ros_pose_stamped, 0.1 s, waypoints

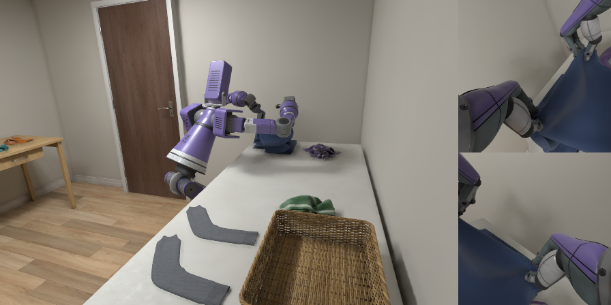R 609 -219 964, 7 5 -100, 85 52 9, 1, tips 20 32 124, 21 50 126, 4 47 126, -13 47 122. L 506 -42 964, 4 0 -100, -99 -12 -4, 3, tips 16 -32 124, 21 -50 126, 5 -49 126, -13 -48 122. Base. Camera -969 -1476 1393, 60 74 -30, 77 -64 -5
right_pose: {position: {x: 0.6089, y: -0.2188, z: 0.9641}, orientation: {x: 0.489, y: 0.871, z: 0.038, w: 0.021}}
right_gripper: {position: 0.0012}
right_thumb: {thumb_x: 0.0198, thumb_y: 0.0325, thumb_z: 0.1240}
right_index: {index_x: 0.0211, index_y: 0.0500, index_z: 0.1256}
right_middle: {middle_x: 0.0043, middle_y: 0.0473, middle_z: 0.1256}
right_ring: {ring_x: -0.0129, ring_y: 0.0470, ring_z: 0.1221}
left_pose: {position: {x: 0.5063, y: -0.0421, z: 0.9644}, orientation: {x: -0.747, y: 0.665, z: -0.012, w: 0.014}}
left_gripper: {position: 0.0026}
left_thumb: {thumb_x: 0.0160, thumb_y: -0.0321, thumb_z: 0.1242}
left_index: {index_x: 0.0214, index_y: -0.0501, index_z: 0.1256}
left_middle: {middle_x: 0.0051, middle_y: -0.0493, middle_z: 0.1265}
left_ring: {ring_x: -0.0130, ring_y: -0.0478, ring_z: 0.1220}
base: {forward: 0.0000, left: 0.0000, turn_left: 0.000}

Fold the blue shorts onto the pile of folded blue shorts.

right_pose: {position: {x: 0.6087, y: -0.2190, z: 0.9646}, orientation: {x: 0.489, y: 0.871, z: 0.038, w: 0.020}}
right_gripper: {position: 0.0008}
right_thumb: {thumb_x: 0.0204, thumb_y: 0.0716, thumb_z: 0.1038}
right_index: {index_x: 0.0182, index_y: 0.0244, index_z: 0.1120}
right_middle: {middle_x: 0.0054, middle_y: 0.0354, middle_z: 0.1184}
right_ring: {ring_x: -0.0128, ring_y: 0.0477, ring_z: 0.1219}
left_pose: {position: {x: 0.5061, y: -0.0417, z: 0.9655}, orientation: {x: -0.745, y: 0.667, z: -0.012, w: 0.015}}
left_gripper: {position: 0.0000}
left_thumb: {thumb_x: 0.0206, thumb_y: -0.0733, thumb_z: 0.1033}
left_index: {index_x: 0.0174, index_y: -0.0241, index_z: 0.1113}
left_middle: {middle_x: 0.0050, middle_y: -0.0349, middle_z: 0.1183}
left_ring: {ring_x: -0.0124, ring_y: -0.0464, ring_z: 0.1219}
base: {forward: -0.0005, left: 0.0006, turn_left: -0.001}
